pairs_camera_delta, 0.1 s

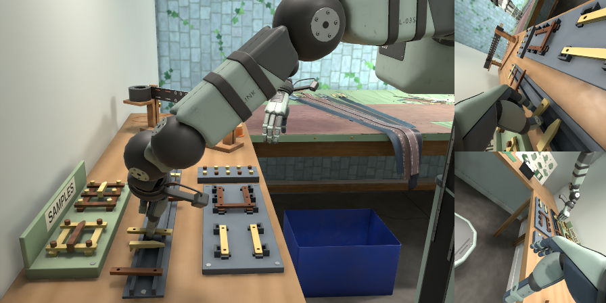R 142 -45 1112, 1 94 34, -38 32 -87, 81, tips 13 -10 103, 18 89 104, 3 90 105, -11 90 102. L -132 135 716, -22 91 34, -2 35 -94, 3, tips 12 -26 105, 14 -48 105, 5 -37 59, -8 -34 52. Base. Camera 399, 1 -94 -34

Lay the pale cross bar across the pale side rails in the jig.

L: position x=+6 y=-12 z=-3 grip=-3 thumb thumb_x=+0 thumb_y=-4 thumb_z=-1 index index_x=+0 index_y=+4 index_z=-1 middle middle_x=+0 middle_y=+0 middle_z=+0 ring ring_x=+0 ring_y=+0 ring_z=+0 | base forward=+0 left=+0 turn_left=+0.0
